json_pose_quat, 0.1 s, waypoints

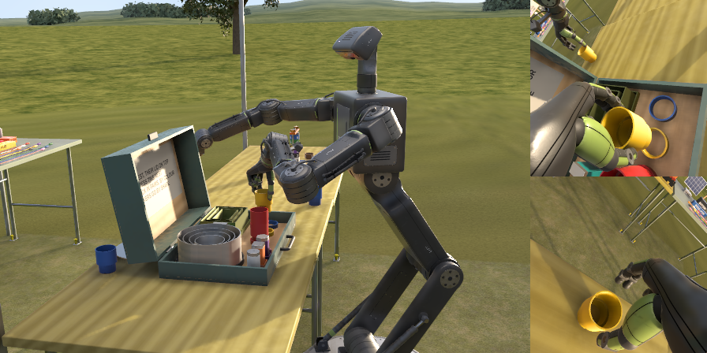R 667 -432 100, 0 0 -100, 95 -32 0, 76, tips 15 1 124, 24 92 125, 6 92 126, -10 41 66, -21 39 59. L 364 -52 156, 0 0 -100, -45 89 0, 55, tips 15 -12 125, 24 -82 126, 7 -82 126, -10 -42 56, -22 -42 51. Base. Camera 556 1731 668, -11 -96 -24, -99 11 -2
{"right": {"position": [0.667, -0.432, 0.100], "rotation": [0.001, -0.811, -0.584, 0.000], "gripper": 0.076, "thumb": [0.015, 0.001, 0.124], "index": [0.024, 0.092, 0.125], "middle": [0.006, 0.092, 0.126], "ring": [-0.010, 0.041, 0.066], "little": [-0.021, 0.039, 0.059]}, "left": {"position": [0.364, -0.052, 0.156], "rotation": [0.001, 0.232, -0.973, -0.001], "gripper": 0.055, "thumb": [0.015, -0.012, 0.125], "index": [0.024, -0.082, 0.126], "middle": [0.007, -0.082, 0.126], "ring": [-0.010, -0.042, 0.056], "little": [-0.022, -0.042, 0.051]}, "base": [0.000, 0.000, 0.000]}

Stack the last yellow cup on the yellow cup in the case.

{"right": {"rotation": [0.001, -0.812, -0.584, 0.000], "middle": [0.006, 0.093, 0.126], "ring": [-0.010, 0.040, 0.066]}, "left": {"position": [0.364, -0.051, 0.102], "rotation": [0.000, 0.233, -0.972, 0.001], "gripper": 0.040, "thumb": [0.016, -0.026, 0.123], "index": [0.023, -0.075, 0.125], "middle": [0.006, -0.073, 0.124], "ring": [-0.011, -0.042, 0.057], "little": [-0.021, -0.041, 0.052]}}
